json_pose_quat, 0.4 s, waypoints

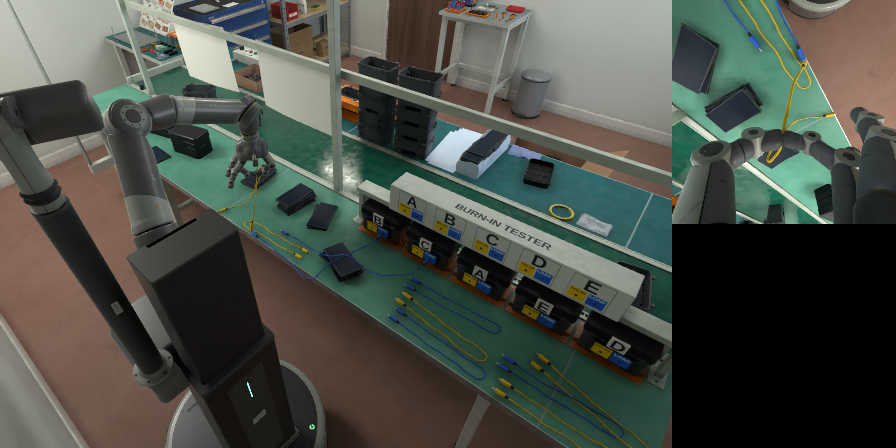R 381 -494 968, 14 -5 -99, 56 83 3, 0, tips 0 -12 158, 30 95 176, 0 7 160, -30 100 174. Base. Camera -714 204 1868, 52 -53 -68, -73 -68 -3
{"arm": {"position": [0.381, -0.494, 0.968], "rotation": [0.074, 0.295, 0.953, -0.006], "gripper": 0.000, "thumb": [0.000, -0.012, 0.158], "index": [0.030, 0.095, 0.176], "middle": [0.000, 0.007, 0.160], "ring": [-0.030, 0.100, 0.174]}, "base": [0.000, 0.000, 0.000]}

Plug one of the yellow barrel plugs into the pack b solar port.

{"arm": {"position": [0.385, -0.493, 1.017], "rotation": [0.071, 0.240, 0.968, -0.002], "thumb": [0.000, -0.007, 0.155], "middle": [0.000, -0.002, 0.155], "ring": [-0.030, 0.097, 0.175]}}
